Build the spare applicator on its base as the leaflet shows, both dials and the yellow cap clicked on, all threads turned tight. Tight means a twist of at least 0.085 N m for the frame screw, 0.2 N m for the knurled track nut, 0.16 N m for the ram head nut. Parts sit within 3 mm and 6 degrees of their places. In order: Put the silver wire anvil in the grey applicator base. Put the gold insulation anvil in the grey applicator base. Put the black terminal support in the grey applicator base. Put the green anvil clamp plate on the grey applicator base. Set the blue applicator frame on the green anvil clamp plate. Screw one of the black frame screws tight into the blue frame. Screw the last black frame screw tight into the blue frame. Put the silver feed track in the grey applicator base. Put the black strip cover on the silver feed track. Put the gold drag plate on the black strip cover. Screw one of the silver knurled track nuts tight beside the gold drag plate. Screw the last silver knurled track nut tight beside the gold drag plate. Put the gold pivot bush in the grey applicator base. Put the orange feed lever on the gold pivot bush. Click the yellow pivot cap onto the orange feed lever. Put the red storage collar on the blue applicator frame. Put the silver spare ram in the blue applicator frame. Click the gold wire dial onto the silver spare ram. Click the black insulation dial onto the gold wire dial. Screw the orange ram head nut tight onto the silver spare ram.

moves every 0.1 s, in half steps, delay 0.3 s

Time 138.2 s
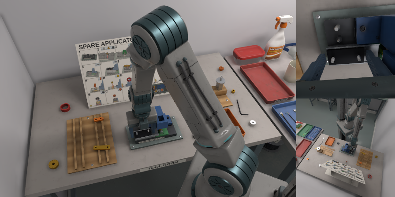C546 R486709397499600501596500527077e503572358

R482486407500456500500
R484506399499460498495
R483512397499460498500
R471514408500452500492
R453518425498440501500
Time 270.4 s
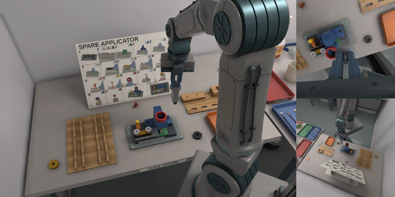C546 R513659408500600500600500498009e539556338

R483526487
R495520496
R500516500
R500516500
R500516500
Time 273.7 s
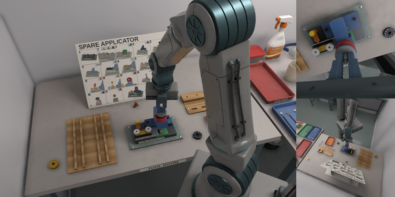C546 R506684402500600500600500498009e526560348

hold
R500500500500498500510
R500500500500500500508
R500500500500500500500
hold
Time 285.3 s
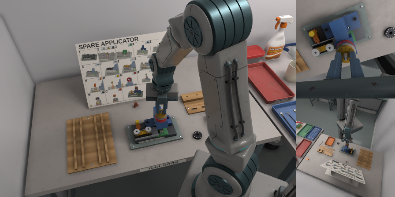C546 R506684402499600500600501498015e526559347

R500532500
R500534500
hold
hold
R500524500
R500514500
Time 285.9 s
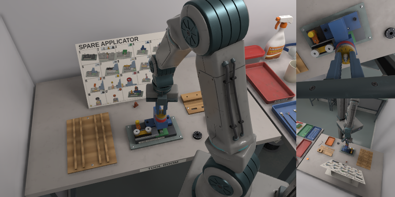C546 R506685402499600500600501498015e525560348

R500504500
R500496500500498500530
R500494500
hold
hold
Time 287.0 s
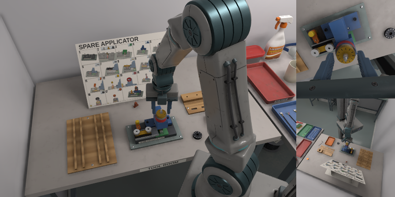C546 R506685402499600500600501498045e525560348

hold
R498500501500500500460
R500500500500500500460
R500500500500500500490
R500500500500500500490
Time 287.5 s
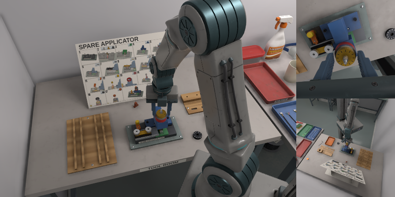C546 R506686402499600500600501498042e525560349

R500500500500500500490
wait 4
R500498500
R500494500
hold
hold
hold
R500500500
R500502500500500500510
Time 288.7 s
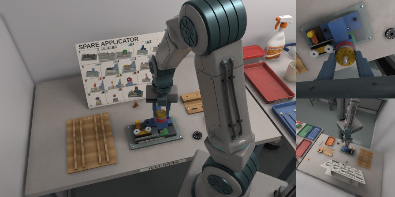C546 R506686402500600500600500498037e525560348

R500502500500500500508
hold
R499498498
R499492498
R500474500
R505456502
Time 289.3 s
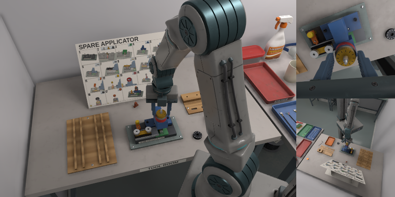C546 R506686402499600500600501498045e525560349

R523450501
R547456498500500500503
R577472498
R600486498
R611500497
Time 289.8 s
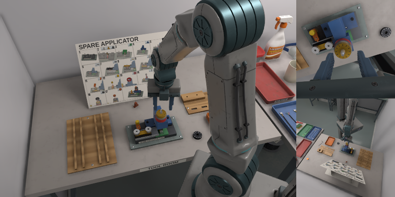C546 R510677402499600500600501499048e533557342

R609514498500500500503
R593544498
R571572499
R544596500
R523606501501500497500
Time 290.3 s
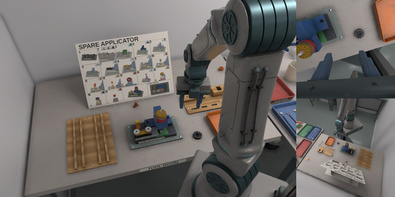C546 R537679402499600500600501499051e541556341

R513612499
R512608500502500499503
R511592499500500500500
R509568500
R503536501
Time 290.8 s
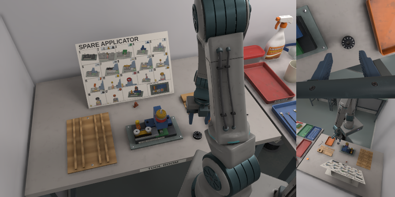C546 R544706402500600500600500499054e532566368

hold
hold
hold
hold
hold
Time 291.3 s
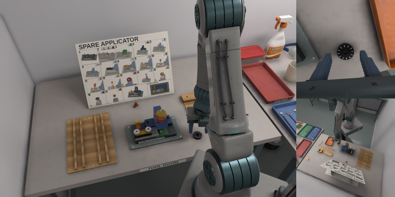C546 R545715402500600500600500499054e536572379

R499520498
R499536498
R502536499500500500500
R500524500
hold
hold
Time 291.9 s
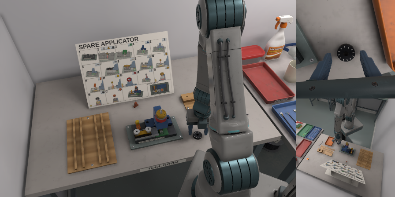C546 R545720402500600500600500499054e540575384

hold
R502500499500500500460
R500500500500500500460
R500500500500500500461
hold
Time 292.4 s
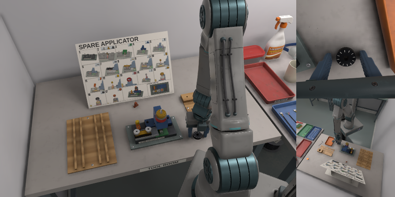C546 R545722401500600500600500499053e541576386

hold
hold
R500480500
R499456498
R497434499
R497420499
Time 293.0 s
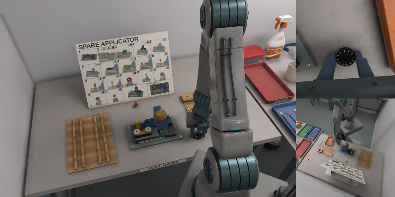C546 R545722401500600500600500499037e540575384

R496406500
R493398499
R493396499
R494396501
R485400502
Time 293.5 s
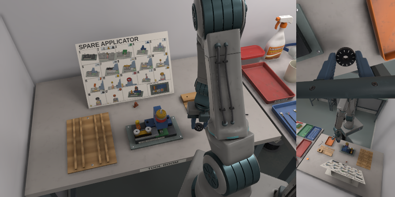C546 R544702401500600501600500499037e532563361

R469406502500502500500
R441432501
R415460504
R397484505
R394498503
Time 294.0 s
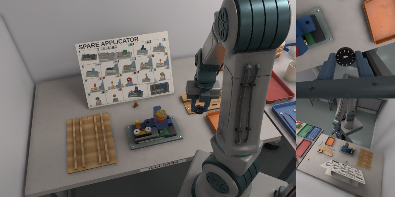C546 R539676402500600501600500498037e543555337

R400508502
R407512502
R432516502
R462518501
R487518501
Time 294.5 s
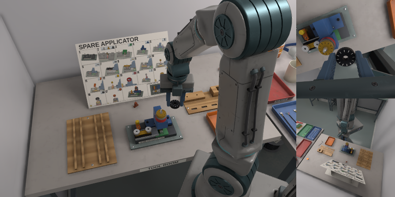C546 R513674402500600501600500498037e534557340

R496516500
R500510500500502500500
hold
hold
hold
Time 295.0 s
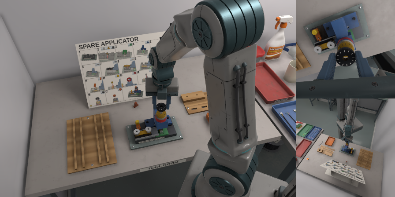C546 R506678402500600501600500498037e529558343

R500502500
R500506500
R500508500
R500508500
R500514500
R500518500
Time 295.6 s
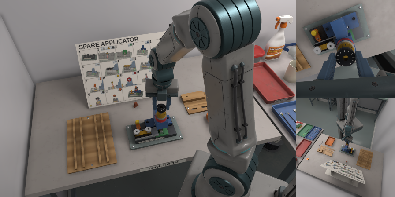C546 R506679402500600501600500497037e528558344

R500520500
R500516500
R500510500
hold
hold
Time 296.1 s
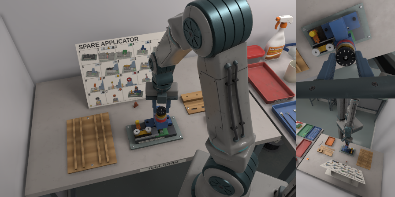C546 R506683402500600500600500497037e525559346

hold
R500502500500498500510
R500502500500498500508
R500498500
R500486500
R500478500
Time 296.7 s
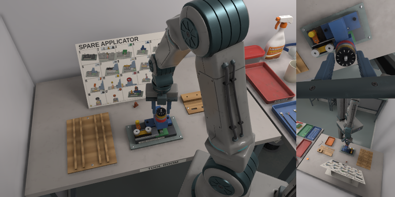C546 R506684402500600501600500498047e525560346

R500482500
hold
hold
R500500500500500500470
hold
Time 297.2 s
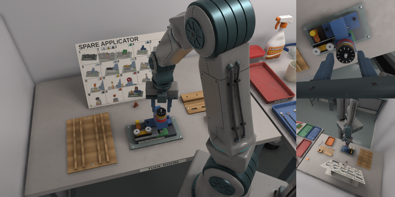C546 R506681402500600501600500498045e527559344

hold
hold
R500502500
R500512500
R502522499
R501526502
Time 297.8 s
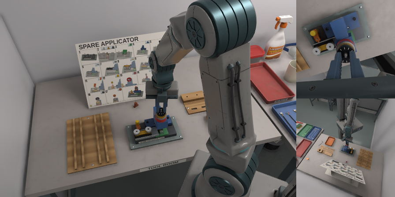C546 R506681402500600501600500498015e527559345

R501532502
hold
R500534500
hold
hold
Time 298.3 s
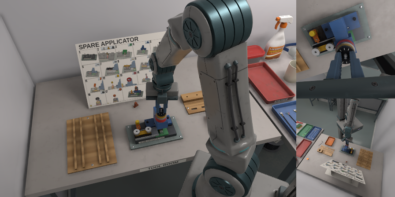C546 R506682402500600501600500498015e526559346

R500524500
R500514500
R500504500
R500496500500500500530
R500494500
hold
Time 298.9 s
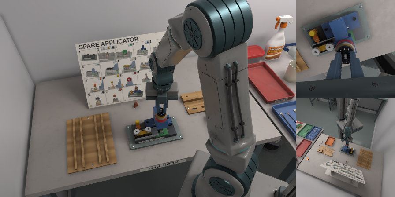C546 R506682402500600500600500498015e526559345

hold
hold
R500508500
R500514500
R500514500
R501508502
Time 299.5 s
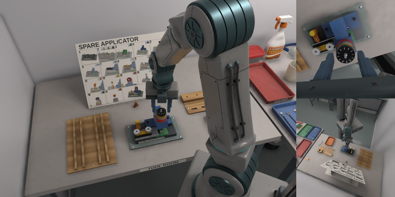C546 R506682402500600500600500498045e526559345

hold
hold
hold
R499500498500500500460
R499500498500500500460
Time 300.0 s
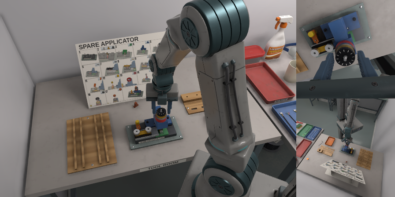C546 R506684402500600500600500498045e525560346

R500500500500500500463
hold
hold
hold
R500498500
R500494500
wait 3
R500500500
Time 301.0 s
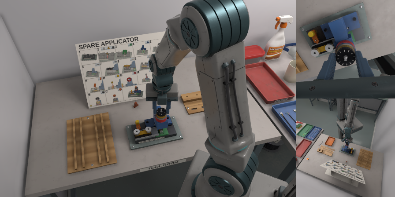C546 R506684402500600500600500498037e525559346

R500502500500500500510
R500500500500500500508
hold
hold
hold
R500498500
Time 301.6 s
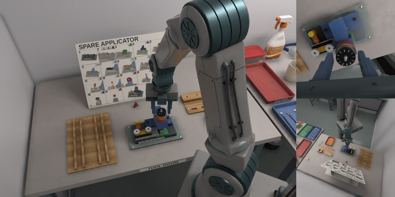C546 R506684402500600500600500498045e525559346

R500492500
R501474502
R506458506
R522452527
R540462551503500501500
R557488571504500500500
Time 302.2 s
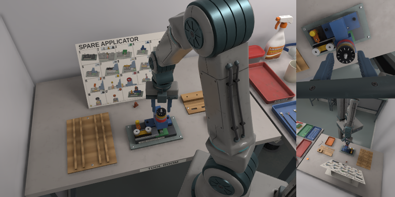C546 R506679403500600501600500498045e528558344

R566514580504500500500
R567530582503500498500
R566532584504500500500
R565532583504500500500
R567532582504500500500
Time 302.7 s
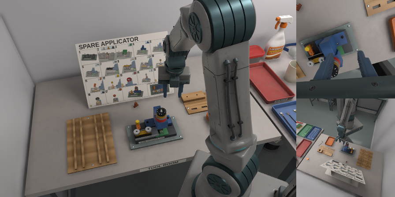C546 R520677420500600503600500498045e527561352

R567532582504500500500
R568532583504500500500
R568532583504500500500
R565530583506500499500
R565530583
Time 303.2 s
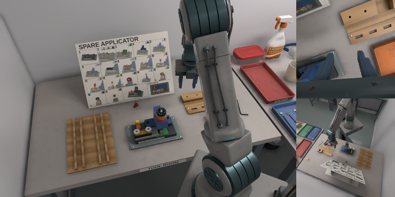C546 R538686442500600506600500498045e527569372

R567530582504500500500
R567532582504500500500e527554568
R567532582507500501497e529556564
R565532583506500499497e536560563
R567532582504500500500e542564559
